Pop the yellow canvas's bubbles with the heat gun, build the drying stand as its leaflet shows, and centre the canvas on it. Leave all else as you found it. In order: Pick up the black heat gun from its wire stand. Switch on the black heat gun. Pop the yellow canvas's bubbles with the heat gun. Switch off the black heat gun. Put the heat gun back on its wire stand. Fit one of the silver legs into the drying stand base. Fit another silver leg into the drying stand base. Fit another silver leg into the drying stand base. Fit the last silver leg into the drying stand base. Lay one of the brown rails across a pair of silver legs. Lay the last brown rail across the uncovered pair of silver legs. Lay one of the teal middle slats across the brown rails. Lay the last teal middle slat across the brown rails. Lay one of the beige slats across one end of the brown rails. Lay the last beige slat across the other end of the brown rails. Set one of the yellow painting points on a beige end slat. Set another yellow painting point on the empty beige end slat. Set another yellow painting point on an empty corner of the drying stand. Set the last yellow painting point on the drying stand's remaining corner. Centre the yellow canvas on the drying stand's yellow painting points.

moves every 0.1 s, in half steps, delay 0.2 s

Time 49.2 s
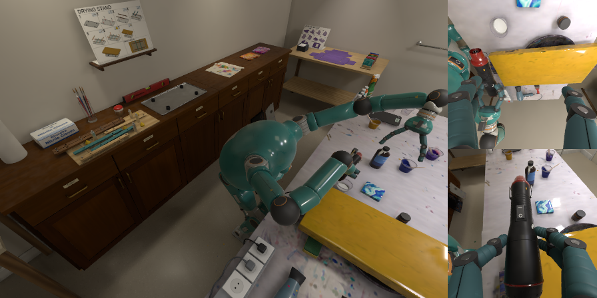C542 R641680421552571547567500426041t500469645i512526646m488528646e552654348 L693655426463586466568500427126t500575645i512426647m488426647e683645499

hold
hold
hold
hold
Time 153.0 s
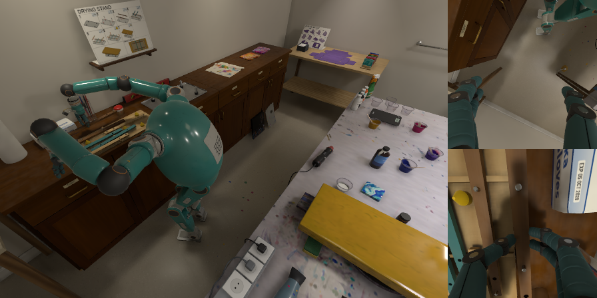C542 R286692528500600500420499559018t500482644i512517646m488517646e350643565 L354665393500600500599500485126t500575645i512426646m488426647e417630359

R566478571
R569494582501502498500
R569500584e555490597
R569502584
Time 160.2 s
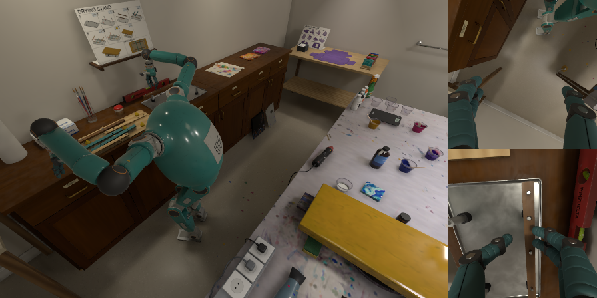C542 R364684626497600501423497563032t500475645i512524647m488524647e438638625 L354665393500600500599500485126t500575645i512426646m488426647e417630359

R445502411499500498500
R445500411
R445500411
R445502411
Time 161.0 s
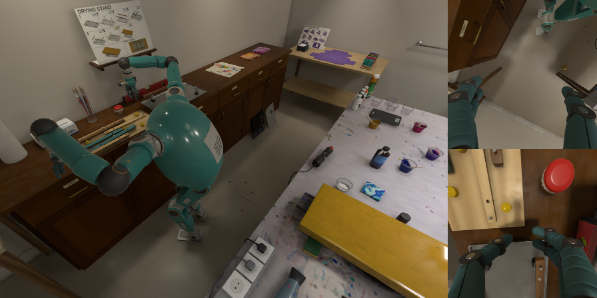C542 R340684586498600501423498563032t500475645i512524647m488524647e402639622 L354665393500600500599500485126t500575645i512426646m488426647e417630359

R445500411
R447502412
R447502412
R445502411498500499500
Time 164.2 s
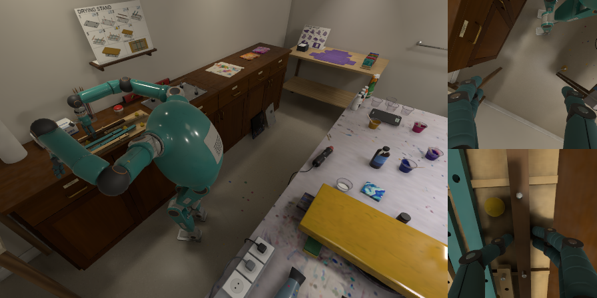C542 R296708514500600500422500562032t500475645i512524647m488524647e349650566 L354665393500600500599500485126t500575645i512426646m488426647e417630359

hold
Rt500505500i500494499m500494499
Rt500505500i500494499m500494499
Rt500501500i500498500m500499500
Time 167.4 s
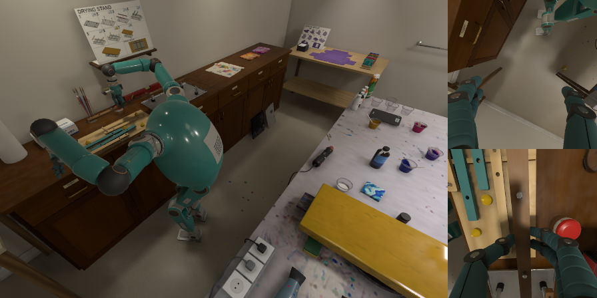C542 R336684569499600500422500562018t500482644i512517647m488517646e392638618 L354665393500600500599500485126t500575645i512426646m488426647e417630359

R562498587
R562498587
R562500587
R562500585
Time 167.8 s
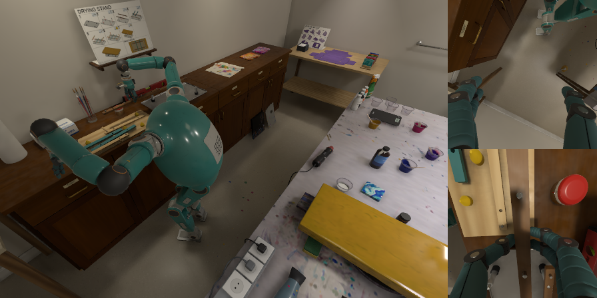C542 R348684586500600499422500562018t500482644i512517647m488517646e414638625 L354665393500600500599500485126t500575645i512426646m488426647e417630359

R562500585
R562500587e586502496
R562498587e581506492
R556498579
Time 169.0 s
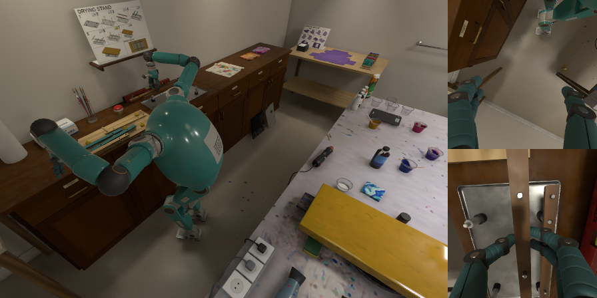C542 R374685623500600500422500562018t500482644i512517647m488517646e448638623 L354665393500600500599500485126t500575645i512426646m488426647e417630359

B501504466
B501506451
B502508441
B502508436
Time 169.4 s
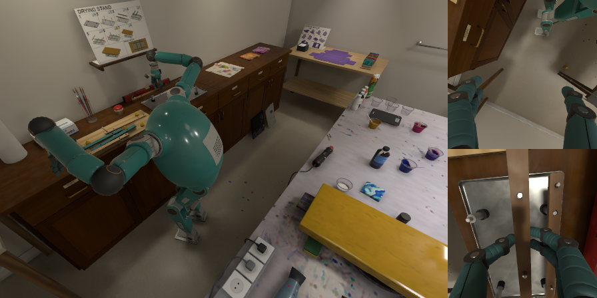C542 R383685626500600500426500568018t500482644i512517647m488517646e460638620 L347665398500600500598500478126t500575645i512426646m488426647e404630360

B502508437
B501507443
B501506454
B501504469
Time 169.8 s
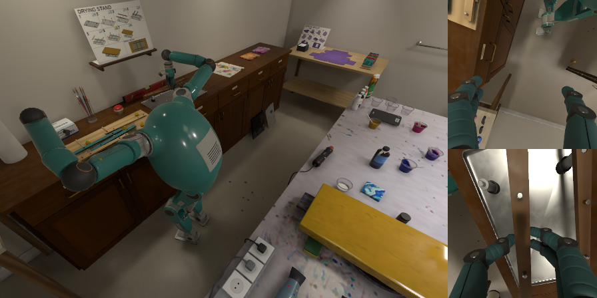C542 R409685630500600500441500580018t500482644i512517647m488517646e483638610 L330665414500600500592500460126t500575645i512426646m488426647e379630365

B501502487
hold
R500500500
hold
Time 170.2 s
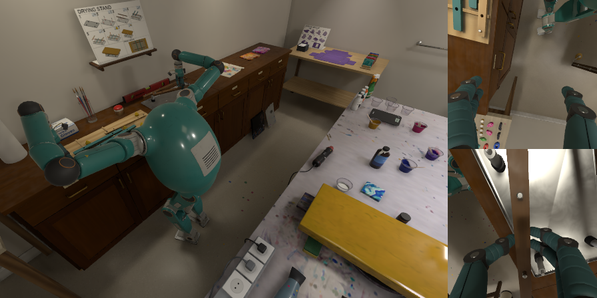C542 R419685631500600500447500585018t500482644i512517647m488517646e490638607 L324665421500600500588500453126t500575645i512426646m488426647e372630368

hold
hold
R498472499
R491450496500496500500
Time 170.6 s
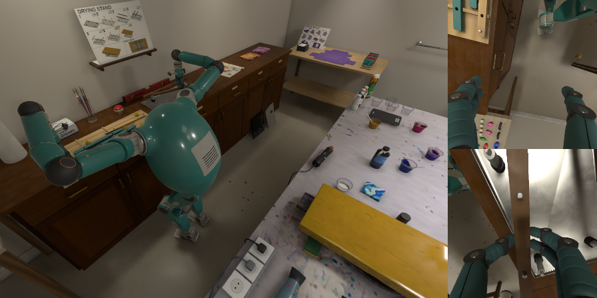C542 R419685631500600500447500585018t500482644i512517647m488517646e489638607 L324665421500600500588500453126t500575645i512426646m488426647e372630368

R466460479500486500500
R440488461500474500500
R433524457501470498500
R436548460500468500500
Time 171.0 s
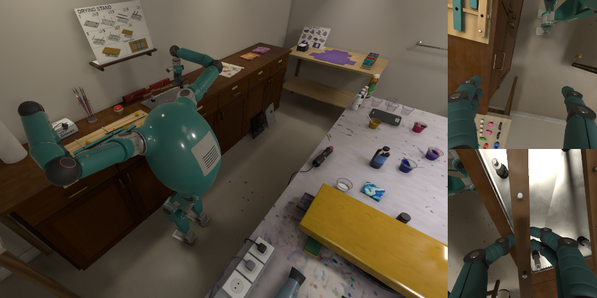C542 R412677626499600500438500579018t500482644i512517647m488517646e483638610 L324665421500600500588500453126t500575645i512426646m488426647e372630368

R449550468498472499500
R463538476500480500500
R479522486500490500500
hold
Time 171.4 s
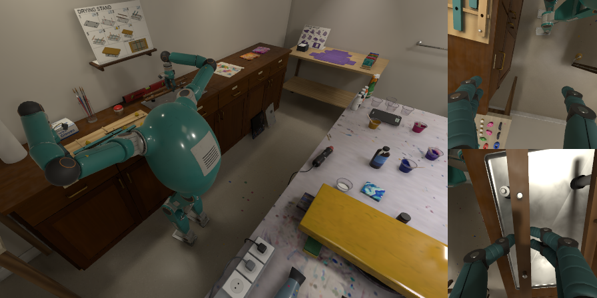C542 R400687619501600500424500564018t500482644i512517647m488517646e474638615 L324665421500600500588500453126t500575645i512426646m488426647e372630368

R500500500499500502500
hold
hold
hold
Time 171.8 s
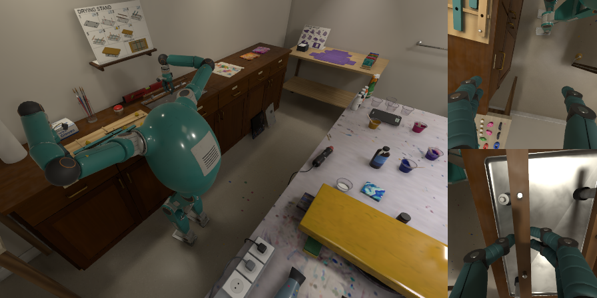C542 R400688618500600500423500564018t500482644i512517647m488517646e474638615 L324665421500600500588500453126t500575645i512426646m488426647e372630368

hold
R527502515
R554504531501498502500
R568506539503498505500
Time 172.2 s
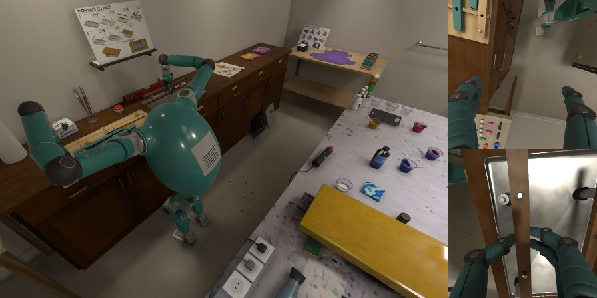C542 R402688620500600500423500563018t500482644i512517647m488517646e476638614 L324665421500600500588500453126t500575645i512426646m488426647e372630368

R570508541503498505500e565502464
R563510537e556506467
R546512529501500502500
R525514515
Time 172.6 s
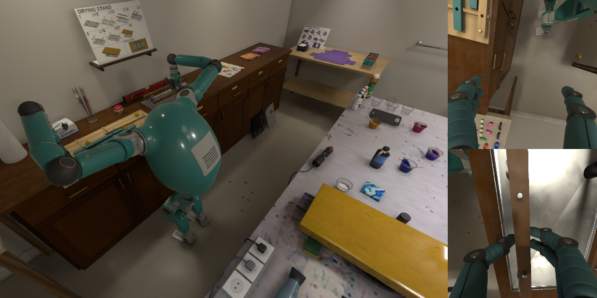C542 R416690628497600502422496562018t500482644i512517647m488517646e490638606 L324665421500600500588500453126t500575645i512426646m488426647e372630368

R507512504
R500512500
R500512500
R500516500
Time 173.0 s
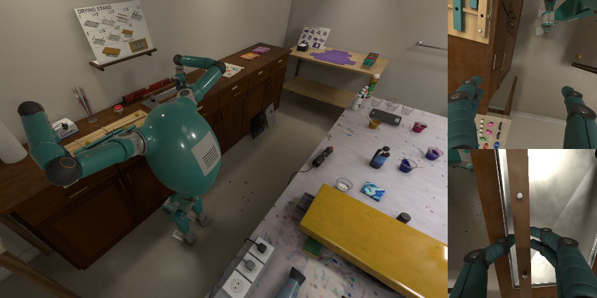C542 R419693630496600502422496562018t500482644i512517647m488517646e492638604 L324665421500600500588500453126t500575645i512426646m488426647e372630368

R500518500
R500512500
hold
hold
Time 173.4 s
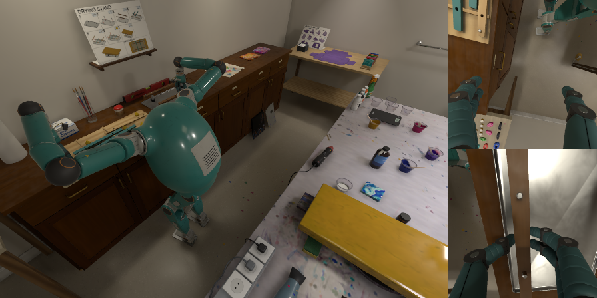C542 R419697630496600502422496563018t500482644i512517647m488517646e492638604 L324665421500600500588500453126t500575645i512426646m488426647e372630368

hold
Rt500511496i500489496m500490497
Rt500499500i500499500m500499500
Rt500499500i500502500m500501500
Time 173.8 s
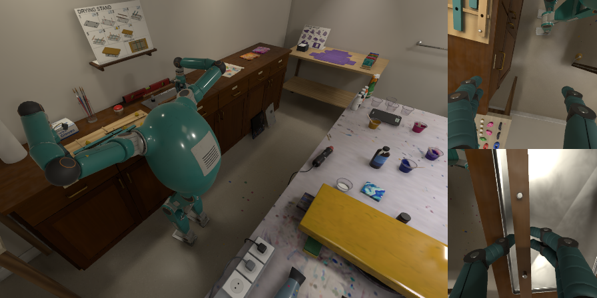C542 R419697630496600502422496563018t500482644i512517647m488517646e492638604 L324665421500600500588500453126t500575645i512426646m488426647e372630368

Rt500498500i500503500m500503500
Rt500497500i500504500m500504500
hold
Ri500504500m500503500
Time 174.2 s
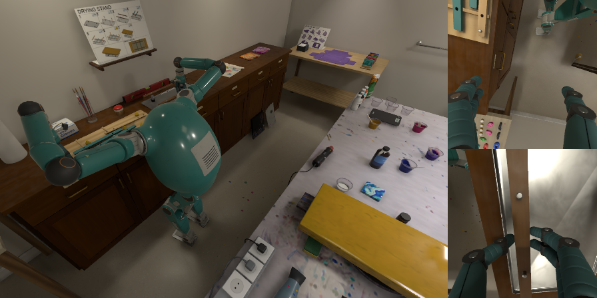C542 R419696630496600502422496563024t500479645i512520647m488520647e492638604 L324665421500600500588500453126t500575645i512426646m488426647e372630368

Rt500498500
hold
Rm500501500
hold
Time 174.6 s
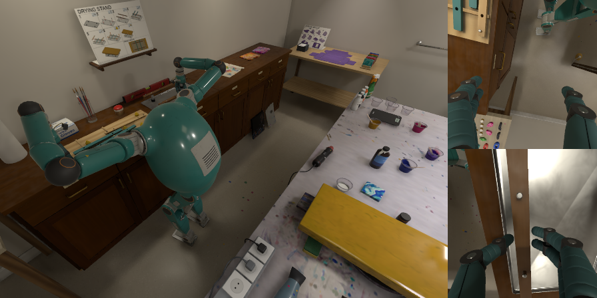C542 R419696630496600502422496563030t500476645i512524647m488523647e492638604 L324665421500600500588500453126t500575645i512426646m488426647e372630368

hold
R500484500t500499501
R500456500
R488440484t500499500
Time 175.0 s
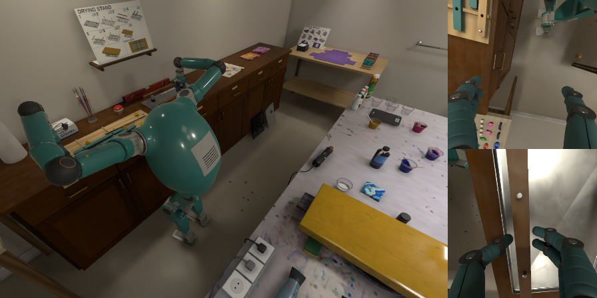C542 R419695630496600502422496562032t500476645i512524647m488524647e492638604 L324665421500600500588500453126t500575645i512426646m488426647e372630368

R465444460
R446462438
R436482427
R432494420
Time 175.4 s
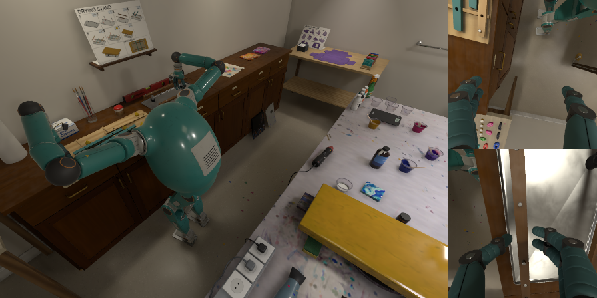C542 R415684624496600502422495562032t500475645i512524647m488524647e488637607 L324665421500600500588500453126t500575645i512426646m488426647e372630368

R433500418
R433502418498500499500
R430502420
R430502420
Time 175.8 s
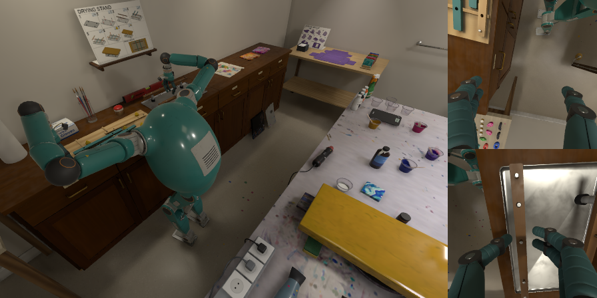C542 R400683607497600502422496562033t500475645i512524647m488524647e473637615 L324665421500600500588500453126t500575645i512426646m488426647e372630368

R430502420e397498520
R430500420498500499500e392490511
R430500420
R433502418
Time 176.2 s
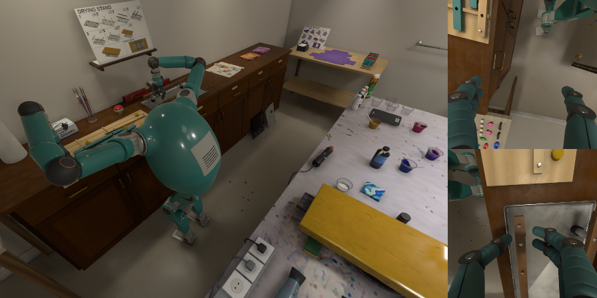C542 R384683589497600502422497562033t500475645i512524647m488524647e449637620 L324665421500600500588500453126t500575645i512426646m488426647e372630368

R433502418
R430500420
R430502420e392490463
R431502418498500499500e398486455
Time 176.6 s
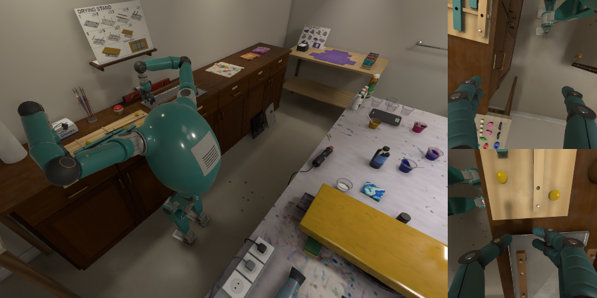C542 R369683570498600501422498562033t500475645i512524647m488524647e424636617 L324665421500600500588500453126t500575645i512426646m488426647e372630368

R433500418e404492450
R432500420
R430500420
R433502418
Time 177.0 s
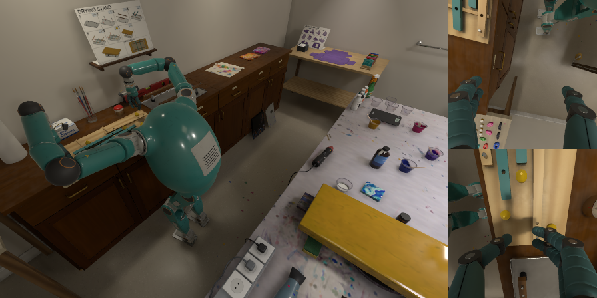C542 R352684550499600501422499563033t500475645i512524647m488524647e402634606 L324665421500600500588500453126t500575645i512426646m488426647e372630368

R433502418500498500500
R430502420
R430502420e439496416
R431500418e445496411
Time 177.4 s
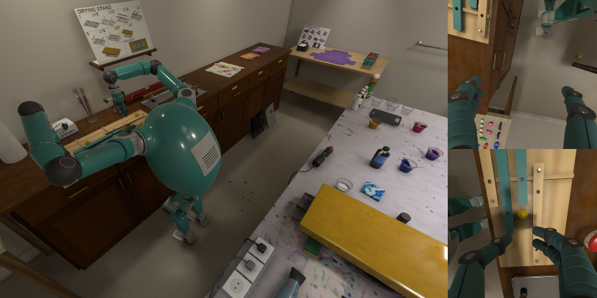C542 R337684532500600501422499562033t500475645i512524647m488524647e384635589 L324665421500600500588500453126t500575645i512426646m488426647e372630368

R433500418498500501500e448500406
R433502418
R430500420
R436514423500500500500
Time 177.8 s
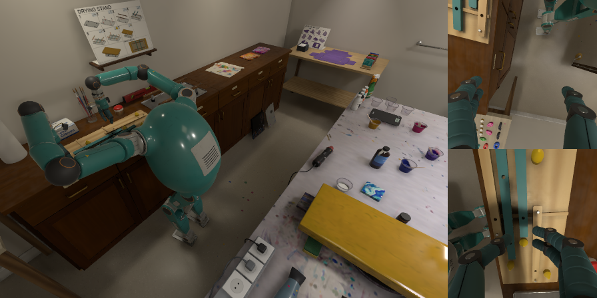C542 R324684516500600500422500562033t500475645i512524647m488524647e373635568 L324665421500600500588500453126t500575645i512426646m488426647e372630368

R443542433
R456558449
R471562470
R485548486
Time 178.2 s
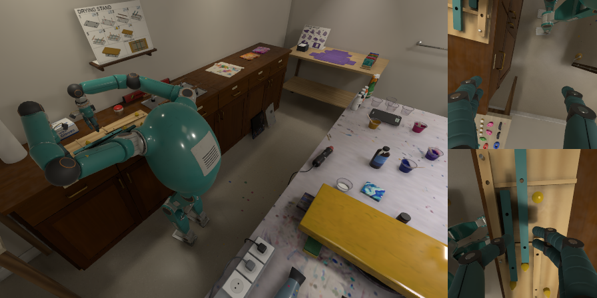C542 R311690500501600501422501562033t500475645i512524647m488524647e367641546 L324665421500600500588500453126t500575645i512426646m488426647e372630368

R495522495
hold
hold
hold
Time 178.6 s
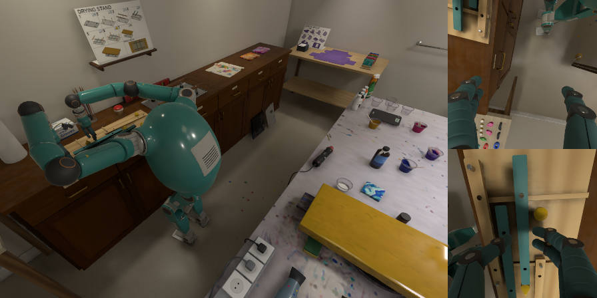C542 R308698497500600500422500562033t500475645i512524647m488524647e366645543 L324665421500600500588500453126t500575645i512426646m488426647e372630368

hold
R499522504t500502500i500498500m500498500e502504509
R500542506498502499500t500506499i500495499m500495499
R500538506t500502499i500497499m500498499
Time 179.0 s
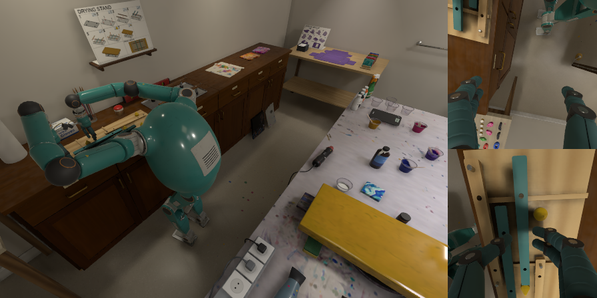C542 R308699497500600500422500562033t500475645i512524647m488524647e366645544 L324665421500600500588500453126t500575645i512426646m488426647e372630368

R499522502t500506499i500494499m500495499
R500514500t500498501i500501501m500502501
R501514498t500498501i500502501m500502501
R500514500
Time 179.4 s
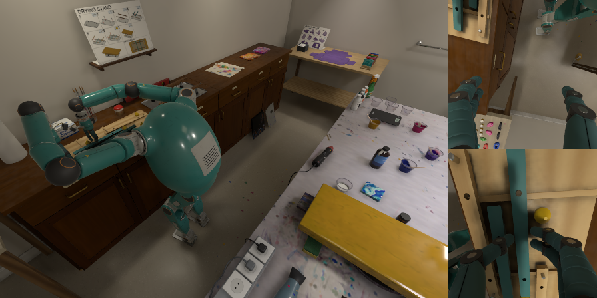C542 R308706498500600500422501563023t500480645i512519646m488520646e365649546 L324665421500600500588500453126t500575645i512426646m488426647e372630368

R500514500
R500508500
hold
hold
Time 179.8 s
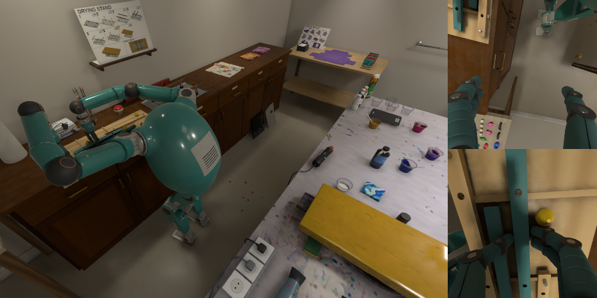C542 R308709498500600500422501563028t500477645i512522647m488522647e365650546 L324665421500600500588500453126t500575645i512426646m488426647e372630368

Rt500505500i500494500m500495500
hold
Ri500494500m500494500
Rt500504499i500496499m500496499
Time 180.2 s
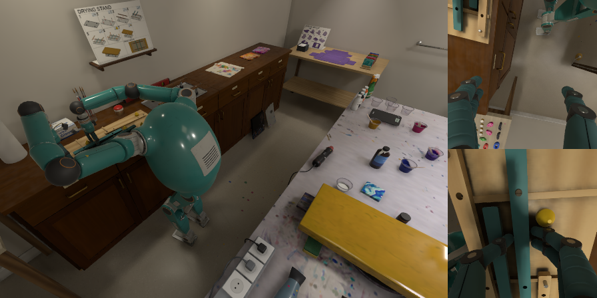C542 R308709498500600500422501563022t500480645i512519647m488519647e365650546 L324665421500600500588500453126t500575645i512426646m488426647e372630368

Rt500514495i500489496m500489496
Rt500523489i500482492m500483492
Rm500484493
Rt500521490m500483493
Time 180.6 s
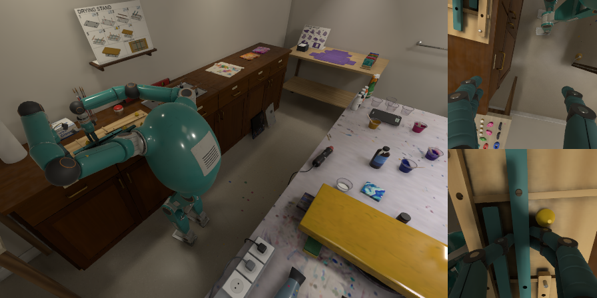C542 R308709498500600500422501563019t500481645i512517647m488517646e365650546 L324665421500600500588500453126t500575645i512426646m488426647e372630368

Rt500521491m500483494
Ri500482493
hold
hold
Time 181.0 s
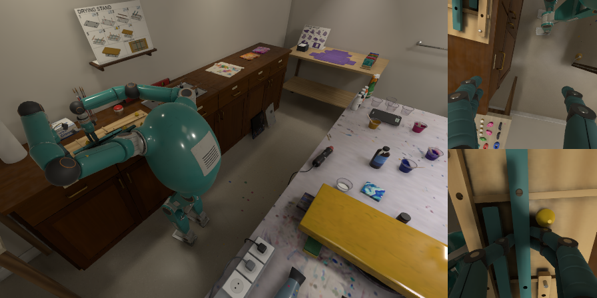C542 R308709498500600500422501563018t500482645i512517647m488517646e365650546 L324665421500600500588500453126t500575645i512426646m488426647e372630368

R500484500
R500454500
R500428500
R500416500
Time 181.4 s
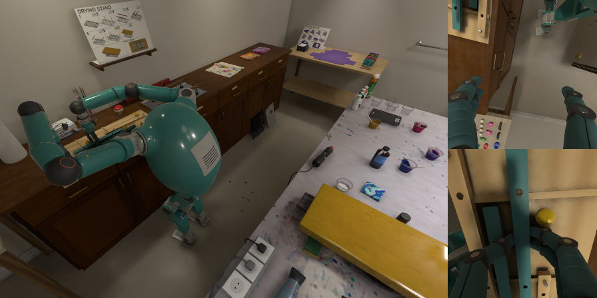C542 R308706498500600499422501563018t500482645i512517647m488517647e365648546 L324665421500600500588500453126t500575645i512426646m488426647e372630368

R509420515500502500500
R523432539500508500500e514456547
R536452565500516500500e521458584
R548476585502522501500
